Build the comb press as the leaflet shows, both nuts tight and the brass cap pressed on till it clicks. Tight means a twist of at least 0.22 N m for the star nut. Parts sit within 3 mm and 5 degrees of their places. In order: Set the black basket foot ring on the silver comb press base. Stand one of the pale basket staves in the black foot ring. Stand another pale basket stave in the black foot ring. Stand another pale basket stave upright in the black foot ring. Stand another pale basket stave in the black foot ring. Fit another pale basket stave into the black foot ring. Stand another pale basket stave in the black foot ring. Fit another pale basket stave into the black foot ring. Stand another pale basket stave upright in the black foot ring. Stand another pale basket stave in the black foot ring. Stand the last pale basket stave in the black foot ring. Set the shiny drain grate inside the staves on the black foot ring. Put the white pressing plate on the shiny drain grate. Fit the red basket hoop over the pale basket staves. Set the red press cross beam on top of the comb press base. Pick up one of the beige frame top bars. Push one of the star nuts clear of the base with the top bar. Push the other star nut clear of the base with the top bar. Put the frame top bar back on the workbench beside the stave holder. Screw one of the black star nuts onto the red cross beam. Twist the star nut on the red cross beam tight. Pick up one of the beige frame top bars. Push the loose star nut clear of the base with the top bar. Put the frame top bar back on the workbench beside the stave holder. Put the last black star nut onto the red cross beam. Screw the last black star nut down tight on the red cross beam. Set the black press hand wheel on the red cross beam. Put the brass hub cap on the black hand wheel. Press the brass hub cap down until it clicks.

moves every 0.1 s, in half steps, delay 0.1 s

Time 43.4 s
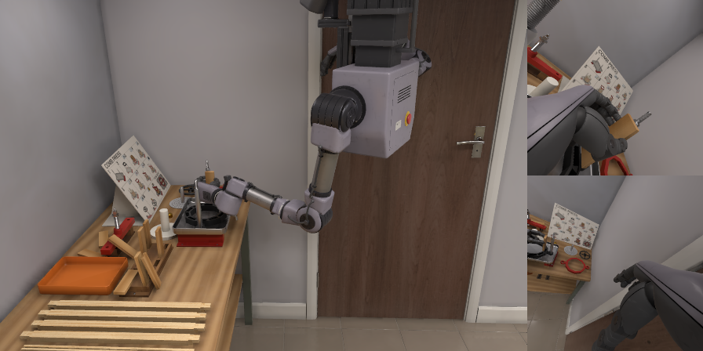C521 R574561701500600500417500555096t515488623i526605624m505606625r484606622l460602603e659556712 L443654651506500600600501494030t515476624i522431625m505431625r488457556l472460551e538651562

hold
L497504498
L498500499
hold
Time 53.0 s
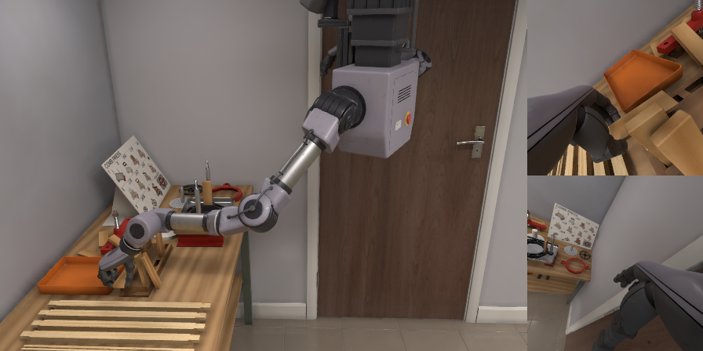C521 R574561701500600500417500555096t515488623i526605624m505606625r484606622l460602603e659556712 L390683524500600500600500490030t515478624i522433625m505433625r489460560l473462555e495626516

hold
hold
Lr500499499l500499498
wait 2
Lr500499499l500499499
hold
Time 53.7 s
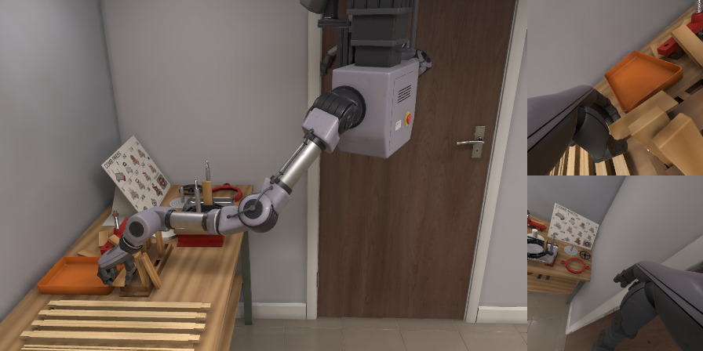C521 R574561701500600500417500555096t515488623i526605624m505606625r484606622l460602603e659556712 L390682524500600500600500490030t515478624i522433625m505433625r488458556l472460551e495626516

hold
R498500499
R491502496496500505500
R474504485487498510500
R450504470477496520500
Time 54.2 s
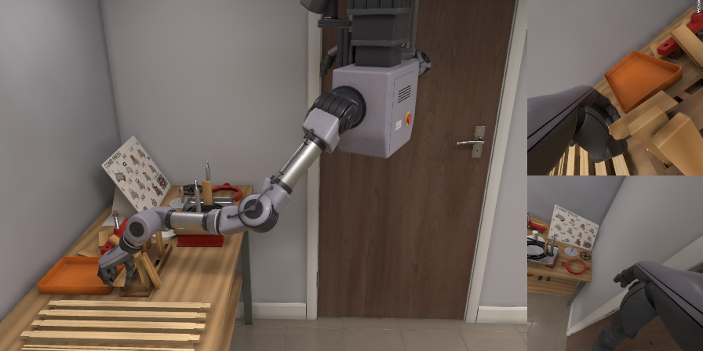C521 R574562700499600499417500555096t515488623i526605624m505606625r484606622l460602603e658556712 L390683524500600500600500490030t515478624i522433625m505433625r488457556l472460551e495626516

R437504457466498525500
R424500448456500532500
R421494445447502533500 L500500500
R425486446445504533500
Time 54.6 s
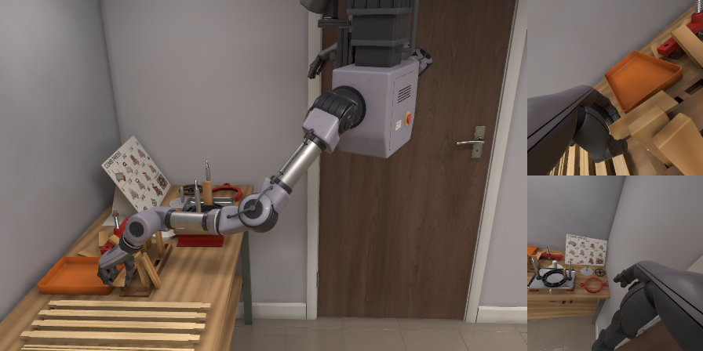C521 R561562691482596477416498554096t515488623i526605624m505606625r484606622l460602603e659554711 L390683524500600500600500490030t515478624i522433625m505433625r488457556l472460551e495626516

R437482455445506529500
R451482465455506523500
R467484477467506517500
R481490488481504508500
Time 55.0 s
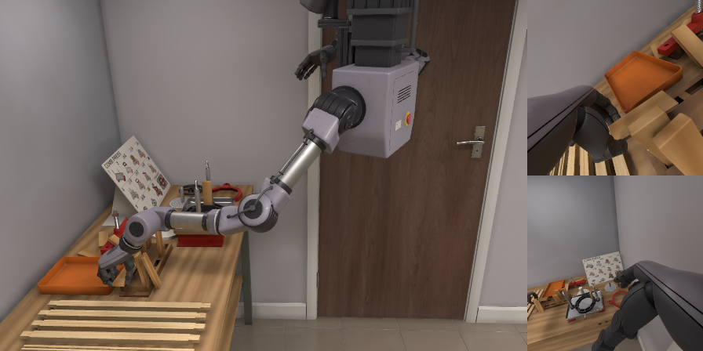C521 R546558680462574444418502558096t515488623i526605624m505606625r484606622l460602603e657554713 L390683524500600500600500490030t515478624i522433625m505433625r488457556l472460551e495626516

hold
R497500500499500502500
hold
R500500500 Lt505469490i499517495
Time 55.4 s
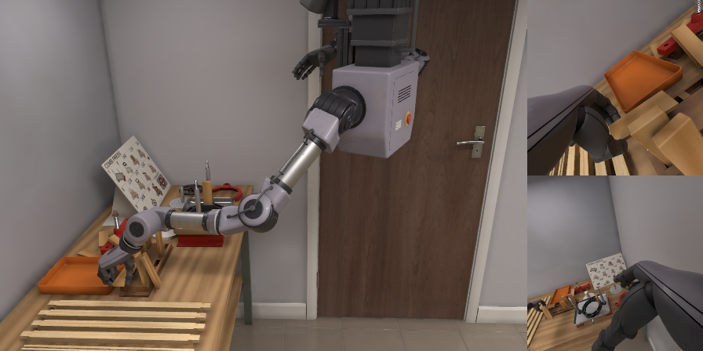C521 R544557679459569440419502558096t515488623i526605624m505606625r484606622l460602603e657554713 L390683524500600500600500490030t515478624i522433625m505433625r488457556l472460551e495626516

R500500497498502499500
R491504486484504501500
R481510466463508502500
R473512447439512501500
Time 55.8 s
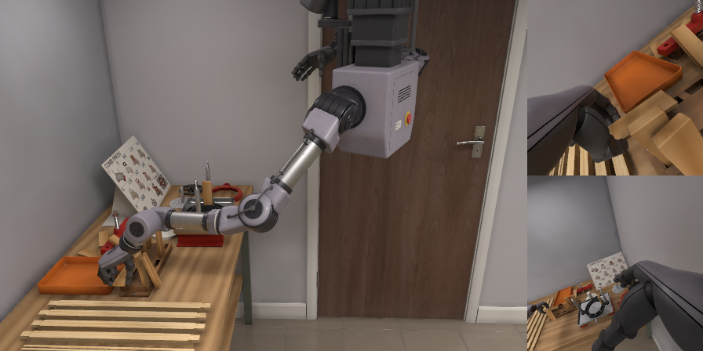C521 R543557677458564436420507560096t515488623i526605624m505606625r484606622l460602603e657553713 L390683524500600500600500490030t516478624i522433625m505433625r488457556l472460551e495626516

R472510441426516499500
R475506446424516498500
R483502460438512499500
R490500480466508499500
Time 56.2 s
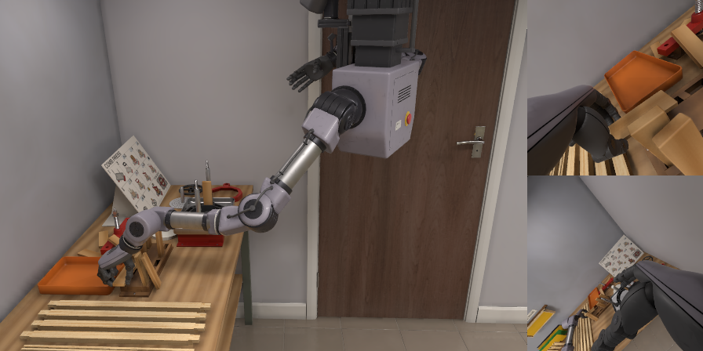C521 R538558666451530419426534558096t515488623i526605624m505606625r484606622l460602603e655554714 L390683524500600500600500490030t516478624i522433625m505433625r488457556l472460551e495626516

R496500495487504498500
R500500500
hold
hold
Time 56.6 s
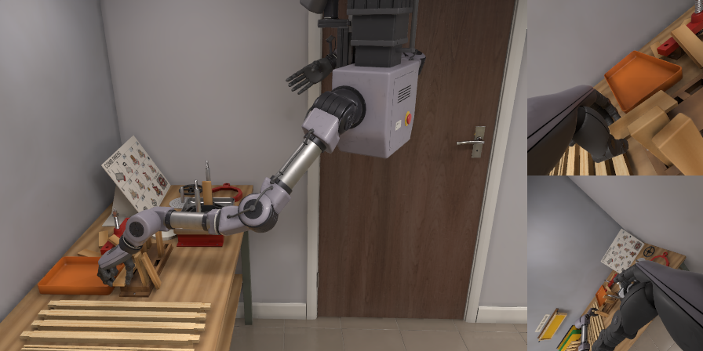C521 R536557663448518417428544554096t515488623i526605624m505606625r484606622l460602603e654555715 L390683524500600500600500490030t516478624i522433625m505433625r488457556l472460551e495626516

R500502500500500500500
R498508503494502495500
R492522507485508486500
R490540513475514474500
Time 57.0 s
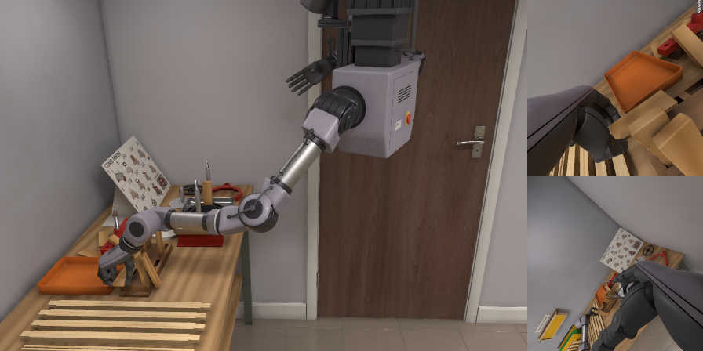C521 R536558663448517416429545554096t515488623i526605624m505606625r484606622l460602603e654555715 L390683524500600500600500490030t516478624i522433625m505433625r488457556l472460551e495626516

R487558518465520463500
R486572519460526457500
R487586520456530449500
R490598520455536443500
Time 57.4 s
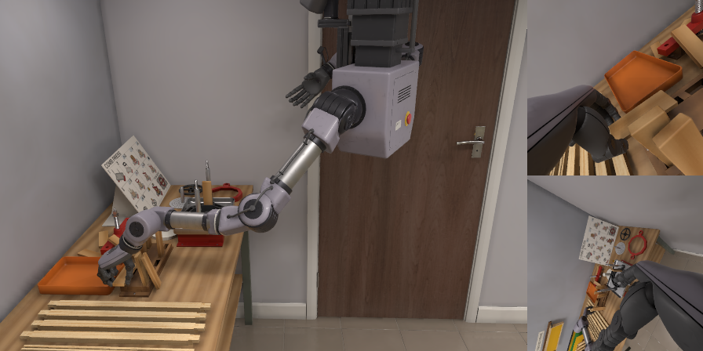C521 R533571667438511422455576546096t515488623i526605624m505606625r484606622l460602603e652547714 L390683524500600500600500490030t516478624i522433625m505433625r488457556l472460551e495626516

R495602516458538443500
R503602512461538445500 Lt502469490m500513495
R508596509466534449500
R509582504473530457500
